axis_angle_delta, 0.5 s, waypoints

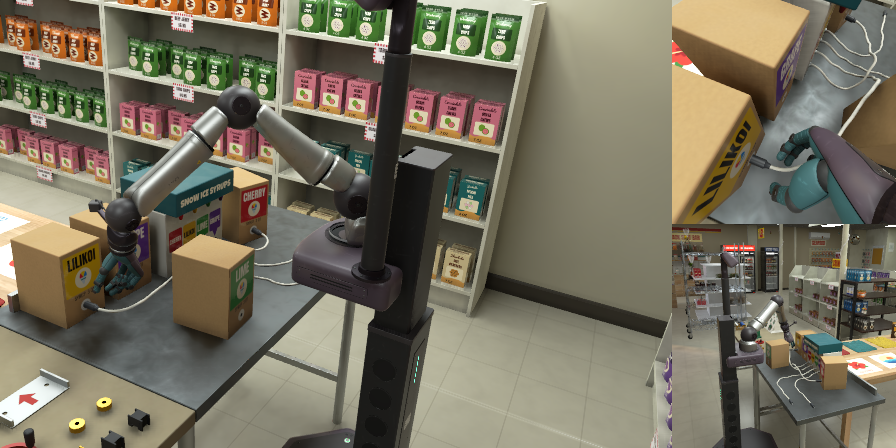R 537 365 103, 34 45 -83, 2 -88 -47, 31, tips 15 24 124, 24 70 125, 6 70 125, -10 41 66, -21 39 60. Base. Camera -471 1263 885, 38 -83 -41, -89 -45 9

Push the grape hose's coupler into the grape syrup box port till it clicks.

position: -2.4 -8.5 10.0; rotation: -0.07 0.33 -0.94 18.2; gripper: 3.1; thumb: 0.0 0.0 0.0; index: 0.1 0.0 0.0; middle: 0.0 0.0 0.0; ring: 0.0 0.0 0.0; little: 0.1 0.1 0.0
base: 0.0 0.0 0.0
